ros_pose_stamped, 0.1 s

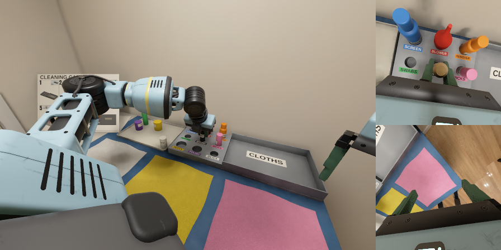R 498 19 203, 0 0 -100, 0 -100 0, 110. L 545 466 65, 43 23 -87, 48 -87 1, 22. Base. Head 55 30. Camera 190 74 408, 50 71 -50, 82 -57 0
right_pose: {position: {x: 0.4982, y: 0.0190, z: 0.2034}, orientation: {x: -1.000, y: 0.000, z: 0.000, w: 0.000}}
right_gripper: {position: 0.1100}
left_pose: {position: {x: 0.5454, y: 0.4658, z: 0.0645}, orientation: {x: -0.937, y: -0.243, z: -0.245, w: 0.060}}
left_gripper: {position: 0.0219}
base: {forward: 0.0000, left: 0.0000, turn_left: 0.000}
head: {pan: 0.961, tilt: 0.523}

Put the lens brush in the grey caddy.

left_pose: {position: {x: 0.5454, y: 0.4658, z: 0.0615}, orientation: {x: -0.937, y: -0.242, z: -0.245, w: 0.061}}
left_gripper: {position: 0.0183}
head: {pan: 0.960, tilt: 0.522}
